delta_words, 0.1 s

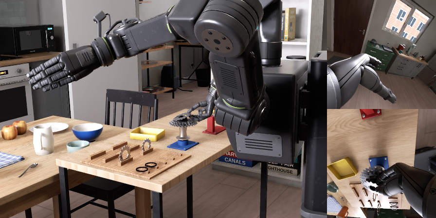R 100 441 1767, -97 24 -7, 24 97 -5, 5, tips 12 30 104, 20 48 106, 5 48 105, -9 34 50, -18 34 45. L -258 143 970, -83 45 33, 37 0 93, 81, tips 13 10 103, 18 -89 104, 3 -89 105, -11 -90 102, -24 -88 86. Base. Camera 567, -1 23 97, 100 3 0

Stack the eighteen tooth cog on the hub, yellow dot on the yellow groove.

R right 3 open 1t501500500i500500500m500500500r500500502l500500501 L right 0 tipaway 0 B500500500
